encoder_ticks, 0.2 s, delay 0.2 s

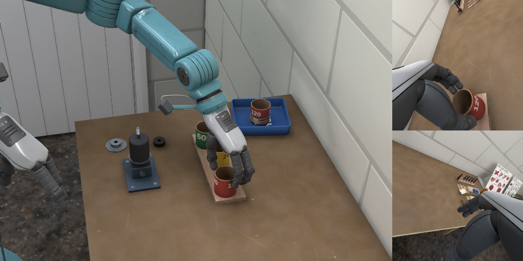R joints 74 17 -44 102 33 -109 49, 566 -103 261, 0 0 -100, 100 0 0, 96, tips 15 -12 123, 21 106 124, 4 106 125. L joints 78 38 -78 58 72 -44 8, 681 295 60, 0 0 -100, -97 25 0, 53, tips 16 -13 124, 24 -81 125, 7 -81 126. Torso joints 274. Base. Camera 1141 -562 916, -42 67 -61, 85 53 0
2890,2246,1548,3208,2426,806,2603,96,15,-12,123,21,106,124,4,106,125,2934,2477,1164,2710,2864,1549,2135,53,16,-13,124,24,-81,125,7,-81,126,274,0,0,2048

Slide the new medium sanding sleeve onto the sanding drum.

2890,2246,1548,3208,2426,806,2603,96,15,-12,123,21,106,124,4,106,125,2920,2467,1166,2691,2862,1565,2126,41,15,-18,124,24,-73,125,7,-74,126,274,0,0,2048
